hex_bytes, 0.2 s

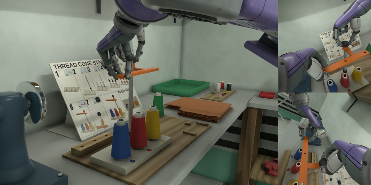R -25 61 791, 1 100 1, -91 1 -41, 22, tips 14 27 124, 24 64 126, 6 64 125, -10 41 57. L -44 93 656, 17 95 26, 83 0 -56, 16, tips 15 -30 124, 24 -61 125, 7 -61 125, -10 -43 56. Base. Camera 360, 0 21 98, 100 -1 0

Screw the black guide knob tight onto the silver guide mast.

80B7F78018067F6CA2EDA800800800800800800800800800800800800800800800800800800FDF800800800800800800800800800800800800800800800
